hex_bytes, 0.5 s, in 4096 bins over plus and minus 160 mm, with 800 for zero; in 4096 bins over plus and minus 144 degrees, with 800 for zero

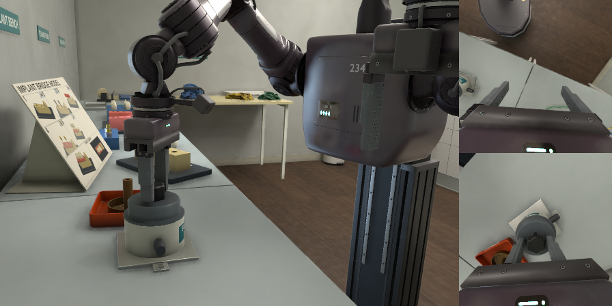R -118 205 611, 0 100 0, -23 0 -97, 46. L 195 80 380, 0 100 0, 58 0 -81, 110. Base. Camera 310, 1 23 97, 100 -2 0

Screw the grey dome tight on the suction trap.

801806800803800803FFF7FC801802800800800000800800800
